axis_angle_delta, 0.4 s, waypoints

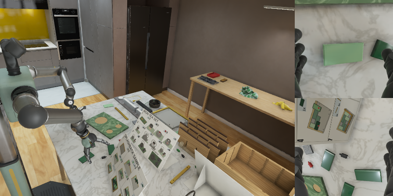R 372 -456 200, 39 -19 -90, -92 -10 -38, 126, tips 0 -75 145, 23 74 147, 0 74 147, -23 74 147. L 434 25 85, 35 -25 -90, 10 -95 30, 121, tips 0 70 145, 23 -69 147, 0 -69 147, -23 -69 147. Base. Camera 71 -1323 1080, 53 70 -47, 82 -57 7

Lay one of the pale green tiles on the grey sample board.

right position: 0.3 4.2 -7.0; rotation: 0.06 0.45 -0.89 3.9; thumb: 0.0 0.0 0.0; index: 0.0 0.0 0.0; middle: 0.0 0.0 0.0; ring: 0.0 0.0 0.0
left position: 0.0 -0.2 -0.4; rotation: 0.58 0.82 0.00 3.2; gripper: 12.2; thumb: 0.0 0.0 0.0; index: 0.0 -0.1 0.0; middle: 0.0 -0.1 0.0; ring: 0.0 -0.1 0.0
base: 0.0 0.0 0.0
